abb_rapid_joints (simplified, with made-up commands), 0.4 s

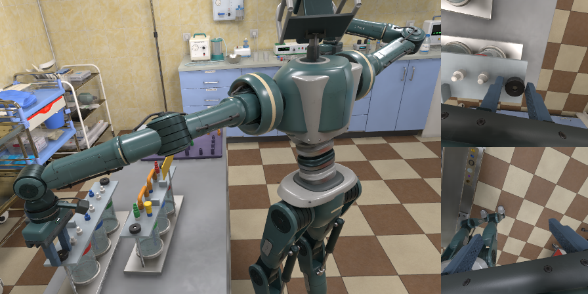R joints 30 106 -6 125 -64 101 -148, 281 -386 340, 0 0 -100, 0 -100 0, 110. L joints 69 111 -96 45 -66 77 -20, 52 806 162, 1 0 -100, -76 65 -1, 37. Torso joints 482. Base. Camera -660 777 731, 75 -47 -46, -55 -83 -5
T_ROB_R: MoveAbsJ [30.4,106.2,-6.4,124.9,-63.8,101.5,-147.6], v10, fine, tool0;
T_ROB_R: g_MoveTo 110.0;
T_ROB_L: MoveAbsJ [69.4,111.2,-96.4,45.3,-65.6,77.5,-19.8], v10, fine, tool0;
T_ROB_L: g_MoveTo 37.3;
Set_torso [481.6];
Set_base [0.0,0.0,0.0];

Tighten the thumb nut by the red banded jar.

T_ROB_R: MoveAbsJ [30.3,106.2,-6.3,124.9,-63.8,101.5,-147.6], v10, fine, tool0;
T_ROB_L: MoveAbsJ [70.9,111.0,-96.6,44.9,-66.7,77.9,-52.9], v20, fine, tool0;
T_ROB_L: g_MoveTo 22.3;
